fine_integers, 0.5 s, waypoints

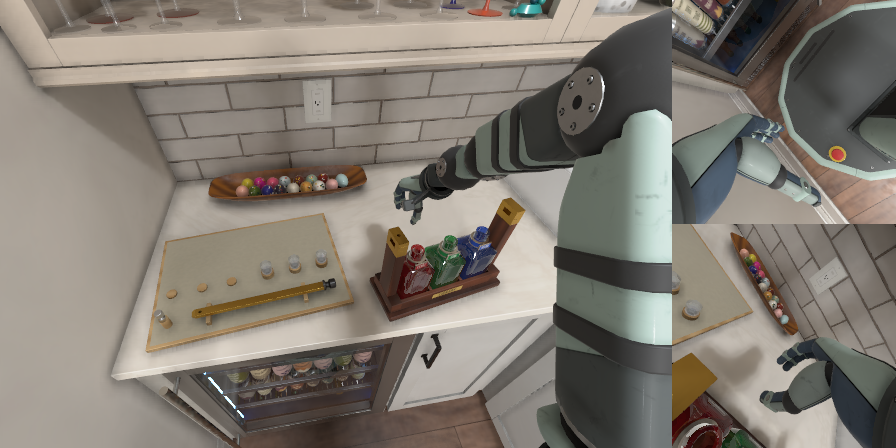R 558 -302 1112, 0 -4 -100, 100 8 -1, 41, tips 13 14 104, 20 67 105, 6 67 105, -8 34 55. L 27 189 481, -61 0 -79, -79 0 61, 81, tips 13 10 103, 18 -89 104, 3 -89 105, -11 -90 102. Base. Head -15 45. Camera 131 -22 1562, 68 -19 -71, -26 -96 0
55801,-30197,111192,21177,22898,-463,4078,1276,1381,10442,1964,6728,10542,557,6711,10494,-845,3401,5526,2717,18897,48061,18482,-18450,-6258,8060,1262,1029,10332,1773,-8900,10427,336,-8949,10526,-1055,-9013,10209,0,0,0,-2671,7855

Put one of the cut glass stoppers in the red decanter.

57723,-11473,104788,22486,21895,42,4350,1276,1148,10466,1969,6798,10541,558,6833,10523,-846,3406,5598,2706,18932,48044,18478,-18449,-6257,8060,1262,1028,10332,1773,-8899,10427,336,-8949,10526,-1055,-9013,10209,-6,2,1,-2675,7857
